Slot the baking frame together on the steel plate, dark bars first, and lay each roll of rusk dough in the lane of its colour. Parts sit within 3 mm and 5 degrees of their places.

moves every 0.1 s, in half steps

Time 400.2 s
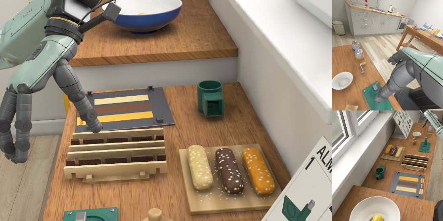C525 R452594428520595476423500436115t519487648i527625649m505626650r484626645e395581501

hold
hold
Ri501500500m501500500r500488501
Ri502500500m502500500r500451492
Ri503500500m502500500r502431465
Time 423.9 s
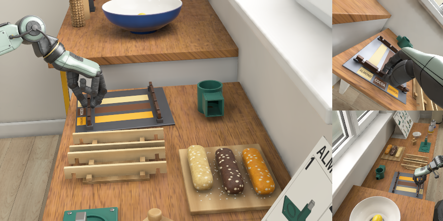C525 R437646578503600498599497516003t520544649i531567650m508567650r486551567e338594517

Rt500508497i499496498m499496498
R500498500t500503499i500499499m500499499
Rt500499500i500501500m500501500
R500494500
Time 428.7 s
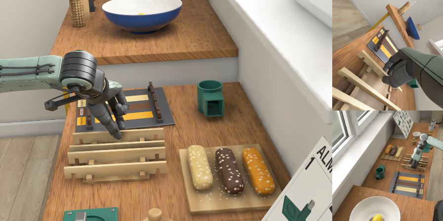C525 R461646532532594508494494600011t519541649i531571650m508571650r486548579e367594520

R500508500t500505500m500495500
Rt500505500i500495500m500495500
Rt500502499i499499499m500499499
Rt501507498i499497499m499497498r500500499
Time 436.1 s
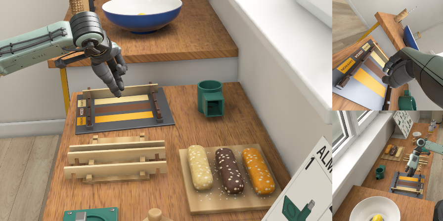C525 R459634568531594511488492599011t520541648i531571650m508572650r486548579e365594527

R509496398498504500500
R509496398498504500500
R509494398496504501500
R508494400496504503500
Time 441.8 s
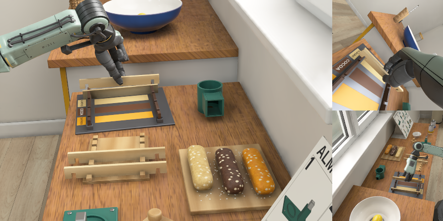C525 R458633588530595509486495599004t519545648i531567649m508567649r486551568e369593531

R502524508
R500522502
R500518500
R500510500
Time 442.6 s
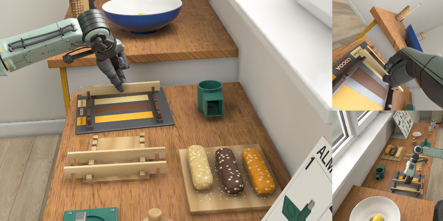C525 R459639589530595510486494599004t519545648i531567649m508567649r486551568e368593531

R500506498500498498500
R500510498499496496500
R500512498
R500514498
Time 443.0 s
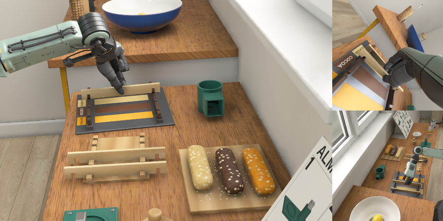C525 R459641589532594510484495599004t519545648i531567649m508567649r486551568e368593531

R500516498
R500516500
R500516500
R500514500
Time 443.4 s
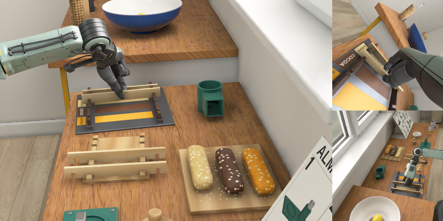C525 R459645589532594510484494599004t519545648i531567649m508567649r486551568e368594530

R500514500
R500512500
R500510500
R500508500
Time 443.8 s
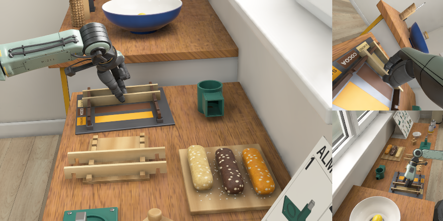C525 R459647589532594510484495599004t519545648i531567649m508567649r486551568e367594530

R500508500
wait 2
Rt501507498i499496499m500497499r500501500
Rt500502500i500499500m500499500
R500500500t500499500i500501500m500501500r500499500
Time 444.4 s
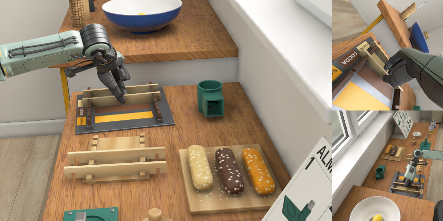C525 R459648589532594510484494599004t519544648i531567650m508568650r486552568e367594530

R500496500r500499500
R500490500t500499500i500501500m500501500
R500482500i500501500m500501500
R500474500t500497500i500503500m500503500
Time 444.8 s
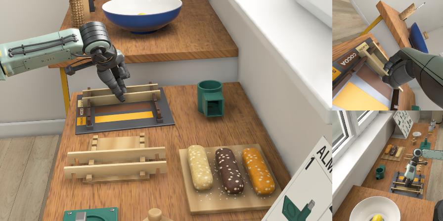C525 R459646589532594510484495599007t519542648i531569650m508569650r486551568e367594530

R500468498t500499500i500501500m500501500
R500468488i500501500m500501500r500499504
R502472471i500501500m500501500r500499506
R505476446500502500500r500499507
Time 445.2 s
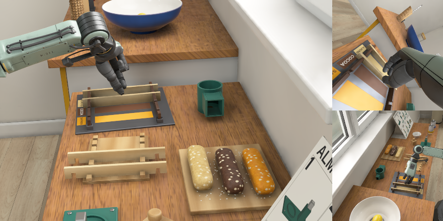C525 R459639586532594510484495599011t519541648i531571650m508571650r486549572e367594530

R506482421r500499507
R507486405500504502500t500499500r500499505
R507488396r500500503
R507490394498504500500
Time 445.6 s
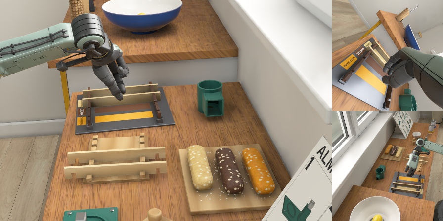C525 R460635566532594510486494599012t519541648i531571650m508572650r486548579e366594526

R509492394498504500500r500500501
R508494392498504500500
R508494392498504500500
R508494392498504500500
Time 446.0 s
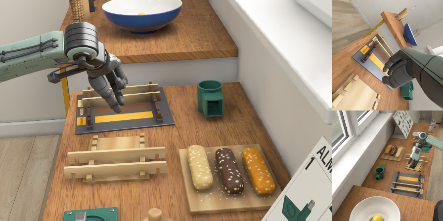C525 R461634543532594510489494599012t519540648i531571650m508572650r486548579e367594522

R509494394498504500500
R509496394498504502500
R509498396498504502500
R506504411498504500500
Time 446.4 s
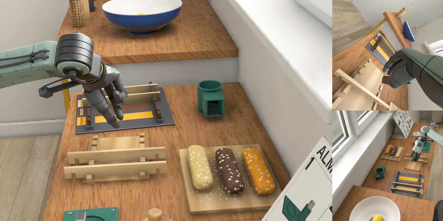C525 R462633520532594509492493599012t519540648i531571650m508572650r486548580e372592516

R506510429
R505516454498502500500
R503522475
R500524490
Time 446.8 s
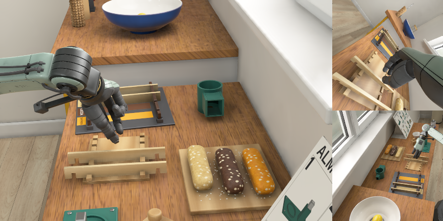C525 R463635509532594509494493600012t519540648i531571650m508572650r486548580e375591512

R500522498
R500518500
R500512500
hold
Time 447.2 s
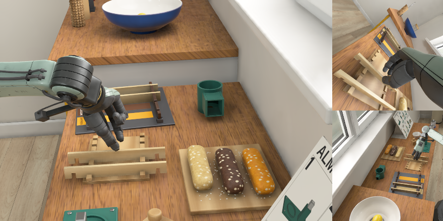C525 R463640508532594508494494600012t519540648i531571650m508572650r486548580e375591512

hold
hold
R500508502
R500518502
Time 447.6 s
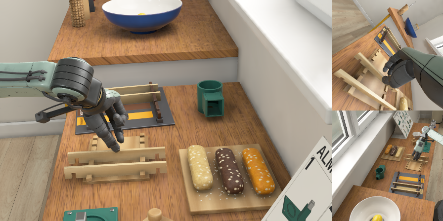C525 R463641508532594508494494600012t519540648i531571650m508572650r486548580e375591512

R500522500
R500520500
R500516500
R500514500t500501500i500499500m500498500
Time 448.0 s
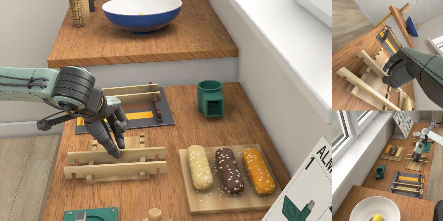C525 R463645508532594508494494600012t519540648i531571650m508572650r486548580e375591512

R498512500t500504500i500496500m500495500
R500508500i500496500
Rt500504500i500495500m500495500
Rt500499500i500495500m501500500
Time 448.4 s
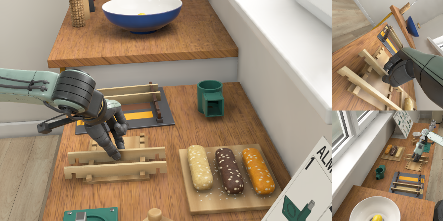C525 R463647508532594508494494600005t519543649i531567650m508567650r486548580e375591512

Rt500502499i499499499m500499499
Rt501507498i499499499m500497498r500500498
Rt502512497i499497499m499495498r500500496
Ri499496499
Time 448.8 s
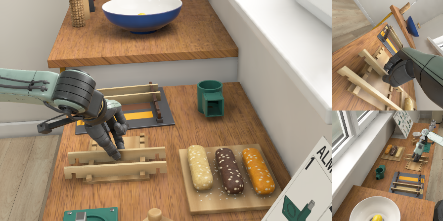C525 R463647508532594508494494600004t519544648i531567650m508567650r486549577e375591512

Rt501511497i499495498m500494498r500500496
R500496500i499494498r500500497
R500490500r500500497
R500482500m499494497r500501497
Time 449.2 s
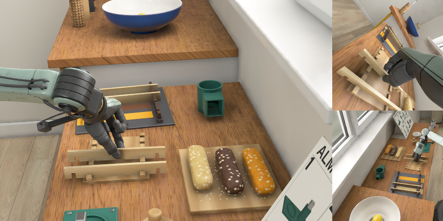C525 R463646508532594508494494600003t519544648i531567650m509567650r486549573e375591512

R498474500
R498466500r500501497
R500462502
R500464512r500501497
